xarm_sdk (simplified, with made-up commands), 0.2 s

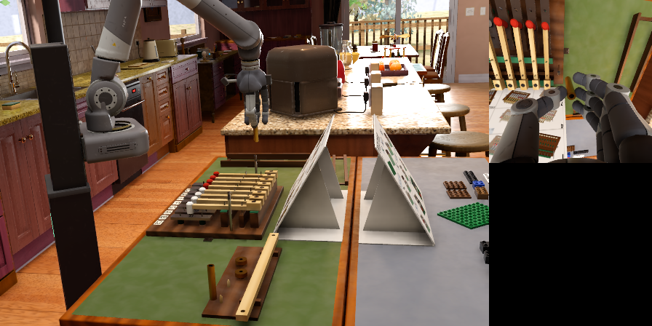R 526 -77 251, 7 10 -99, 55 83 12, 12, tips 0 -18 175, 30 13 177, 0 17 178, -30 15 177. Base. Camera -164 -1785 627, 34 90 -27, 93 -37 -6
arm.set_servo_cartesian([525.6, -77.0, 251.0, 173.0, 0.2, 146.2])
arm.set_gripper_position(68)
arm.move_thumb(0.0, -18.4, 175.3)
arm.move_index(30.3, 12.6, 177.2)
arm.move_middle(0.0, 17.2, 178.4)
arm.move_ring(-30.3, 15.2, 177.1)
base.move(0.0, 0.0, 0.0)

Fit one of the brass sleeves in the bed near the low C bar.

arm.set_servo_cartesian([514.8, -94.6, 246.9, 173.3, 0.0, 146.2])
arm.set_gripper_position(0)
arm.move_thumb(0.0, -14.6, 173.9)
arm.move_index(30.3, 12.4, 177.1)
arm.move_middle(0.0, 12.1, 176.8)
arm.move_ring(-30.3, 14.9, 177.0)
